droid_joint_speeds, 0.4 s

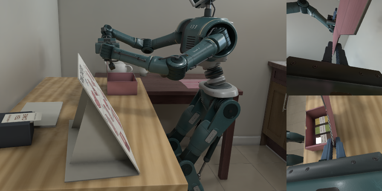R joints 62 37 -37 69 102 -93 -63, 561 -189 171, 0 77 -64, 100 -1 -2, 10. L joints 64 35 -55 71 148 -63 103, 563 67 254, 0 -100 0, 100 0 -2, 11. Torso joints 386. Base. Camera 578 1459 405, -14 -95 -28, -99 14 3

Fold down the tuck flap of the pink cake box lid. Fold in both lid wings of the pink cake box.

[0.00, -0.01, -0.01, 0.00, -0.01, 0.00, -0.01, 1.00, -0.07, -0.02, 0.10, 0.03, -0.09, -0.01, -0.13, 1.00, 0.001, 0.000, 0.000, 0.000]
